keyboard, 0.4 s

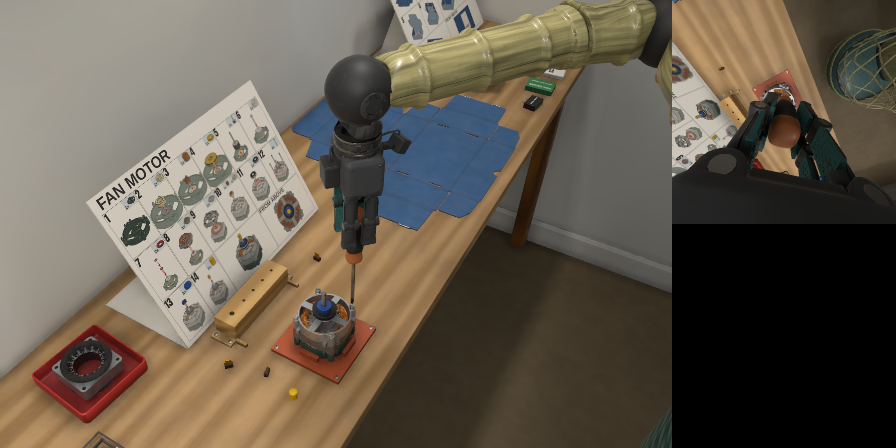R 31 665 719, 0 100 -1, 27 0 -96, 27. Camera 921, 0 68 74, 100 0 0

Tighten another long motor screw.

> q45 x27
